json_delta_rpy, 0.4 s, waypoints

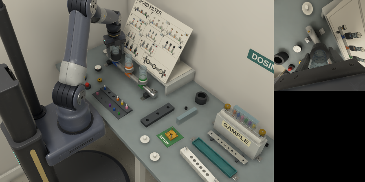R 459 253 899, 0 -1 -100, 98 -21 0, 66. Base. Camera -233 -850 1892, 43 57 -70, 79 -61 -1

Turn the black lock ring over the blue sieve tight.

{"arm": {"position": {"x": -0.1, "y": 0.6, "z": 0.2}, "rotation": {"roll": 0.0, "pitch": 0.2, "yaw": 49.7}}, "base": {"forward": -0.2, "left": 0.0, "turn_left": 0.0}}
